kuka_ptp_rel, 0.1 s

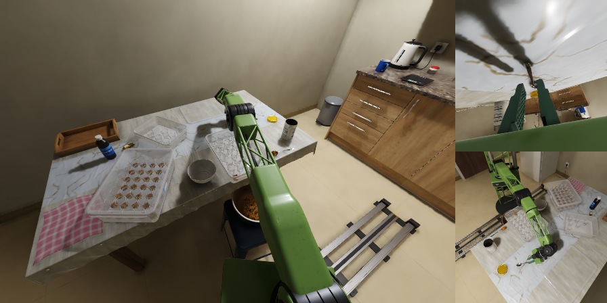R joints -17 78 32 -43 83 -69, 1163 157 29, 7 -69 -72, 99 11 0, 22. Torso joints 587. Base. Camera 22 201 762, 71 5 -70, 8 -100 0

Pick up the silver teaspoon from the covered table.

PTP_REL {A1 -0.16, A2 0.61, A3 -0.87, A4 -0.10, A5 0.54, A6 0.14}
GRIP(12.5)
